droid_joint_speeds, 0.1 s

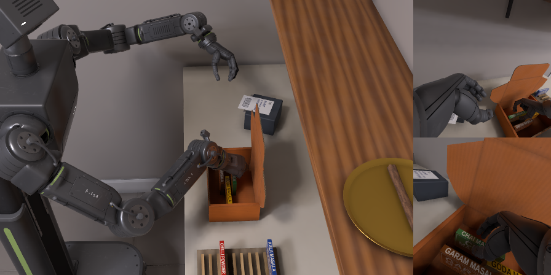R joints 46 10 -65 77 21 -57 69, 576 74 67, -1 35 -94, 100 3 0, 22, tips 12 22 105, 20 56 105, 5 57 105, -8 34 55, -18 33 48. L joints 26 56 -11 99 86 -63 33, 547 283 267, -1 -72 -69, -100 -4 5, 26, tips 13 -20 105, 18 -59 105, 3 -58 105, -10 -59 102, -23 -61 92. Torso joints 801. Base. Camera 499 -945 1230, -1 71 -71, 100 0 -1

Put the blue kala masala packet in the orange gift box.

[0.02, 0.47, 0.18, 0.53, 0.29, -0.19, -0.17, 0.72, 0.000, 0.000, 0.000, 0.000, 0.000, 0.000, 0.000, 0.000, 0.000, 0.000, 0.000, 0.000, 0.010, 0.000, 0.003, 0.01, 0.00, 0.00, 0.00, -0.01, 0.00, 0.01, 0.68, 0.000, 0.000, 0.000, 0.000, 0.000, 0.000, 0.000, 0.000, 0.000, 0.000, 0.000, 0.000, 0.000, 0.000, 0.000, -0.001, 0.000, 0.000, 0.00]
